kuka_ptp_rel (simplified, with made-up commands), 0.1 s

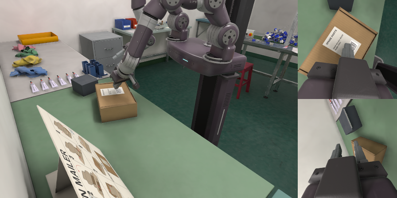R joints 0 33 31 136 3 -80 92, 440 -198 176, 86 -4 -50, -50 4 -87, 40. L joints -10 33 42 79 -97 -33 44, 497 -11 114, 20 -58 -79, -95 -32 0, 0. Torso joints 739. Base. Camera 678 839 545, -34 -79 -51, -92 38 2

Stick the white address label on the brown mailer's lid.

R: PTP_REL {A1 -0.03, A2 0.03, A3 -0.03, A4 -0.04, A5 0.03, A6 0.07, A7 0.00}
L: PTP_REL {A1 -0.17, A2 -1.28, A3 1.64, A4 0.77, A5 1.89, A6 0.14, A7 -2.05}
L: GRIP(0.2)
